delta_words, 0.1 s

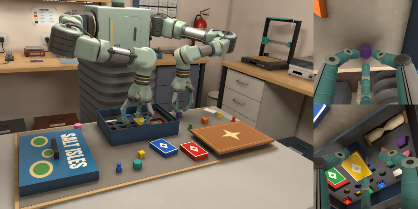R -53 437 956, -10 99 -6, -83 -5 56, 67, tips 0 -43 146, 32 18 145, -38 23 146. L 131 447 1139, 0 100 0, -61 0 -79, 28, tips 0 22 146, 19 -11 147, -19 -11 146. Base. Camera 501, 2 36 93, 100 -6 0

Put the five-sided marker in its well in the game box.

R down 4 tipright 1 close 15t500505499i500500500m506494499 L down 14 cw 1 open 5t500502499i502499500m498499500 B500500500
